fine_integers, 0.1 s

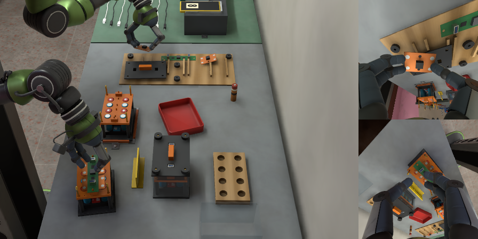R 338 -220 172, 0 0 -100, -94 34 0, 23, tips 0 -20 145, 12 19 147, -12 20 147. L 303 419 63, -3 -31 -95, 97 -26 5, 45, tips 0 31 129, 12 -31 130, -12 -31 131. Base. Camera 685 -898 1004, -14 71 -69, 98 19 0
33804,-22048,17229,-18029,25718,55,2252,0,-2033,14517,1151,1905,14668,-1151,1952,14690,30318,41860,6251,23008,17530,-3226,4509,0,3143,12911,1151,-3100,13033,-1152,-3053,13077,0,0,0

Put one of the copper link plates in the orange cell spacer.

33812,-22040,17227,-18032,25722,60,2307,0,-2040,14513,1151,1976,14665,-1152,2035,14688,30894,39099,7320,27196,11797,-3435,3016,0,2714,12767,1152,-2928,12976,-1151,-2694,12954,-1,10,1
